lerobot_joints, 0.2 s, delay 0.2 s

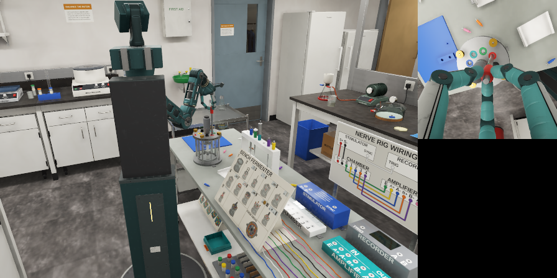R joints 46 40 116 2 -105 168, 421 -370 372, 7 -23 -97, -81 56 -19, 13, tips 0 -15 151, 12 7 152, -13 8 152. Torso joints 761. Base. Camera -1282 -107 875, 91 -13 -38, -15 -99 -2
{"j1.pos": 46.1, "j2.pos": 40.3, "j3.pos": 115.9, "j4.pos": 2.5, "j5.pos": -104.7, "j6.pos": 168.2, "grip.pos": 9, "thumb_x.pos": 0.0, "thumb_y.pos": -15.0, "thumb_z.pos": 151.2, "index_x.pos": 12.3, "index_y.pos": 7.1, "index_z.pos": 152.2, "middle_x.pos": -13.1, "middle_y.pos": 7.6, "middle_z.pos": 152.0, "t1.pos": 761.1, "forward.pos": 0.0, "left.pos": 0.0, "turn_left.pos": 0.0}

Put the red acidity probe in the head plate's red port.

{"j1.pos": 46.1, "j2.pos": 34.8, "j3.pos": 115.3, "j4.pos": 2.4, "j5.pos": -98.5, "j6.pos": 167.9, "grip.pos": 0, "thumb_x.pos": 0.0, "thumb_y.pos": 3.7, "thumb_z.pos": 140.4, "index_x.pos": -12.9, "index_y.pos": -7.4, "index_z.pos": 133.1, "middle_x.pos": 11.9, "middle_y.pos": -7.4, "middle_z.pos": 133.0, "t1.pos": 761.1, "forward.pos": -0.2, "left.pos": 0.0, "turn_left.pos": 0.0}
